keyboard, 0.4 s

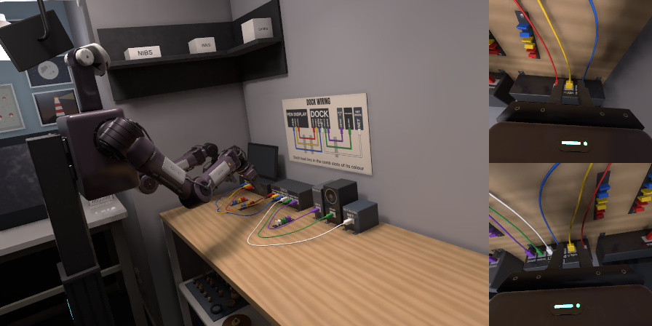R -5 456 1457, 42 88 22, -42 -3 90, 26. L -133 458 1686, 40 89 23, -50 0 87, 26. Base. Camera 554, -3 22 98, 99 15 0

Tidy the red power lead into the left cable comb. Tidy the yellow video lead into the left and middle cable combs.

R> a35 r13 w20 e14 j10
